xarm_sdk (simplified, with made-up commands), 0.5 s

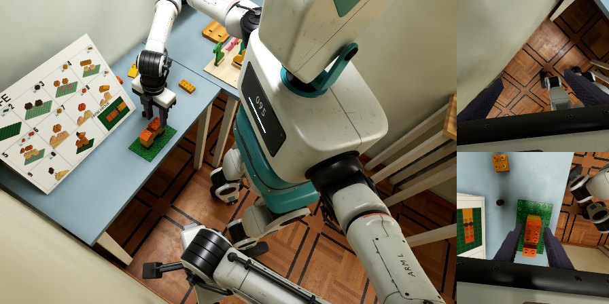R 338 -254 97, 1 0 -100, -64 77 -1, 45. L 355 261 235, 0 0 -100, 0 -100 0, 128. Base. Camera 412 307 927, -29 -40 -87, -93 33 16
right.set_servo_cartesian([337.9, -254.0, 96.7, -179.7, 0.4, -140.2])
right.set_gripper_position(302)
left.set_servo_cartesian([355.1, 261.2, 235.0, 180.0, 0.0, 0.1])
left.set_gripper_position(850)
base.move(0.0, 0.0, 0.0)

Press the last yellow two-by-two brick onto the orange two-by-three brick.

right.set_servo_cartesian([263.4, -321.2, 86.7, -180.0, 0.3, -134.1])
right.set_gripper_position(355)
left.set_servo_cartesian([355.0, 260.9, 234.7, 180.0, 0.0, 0.1])
base.move(-0.1, 0.0, 0.0)
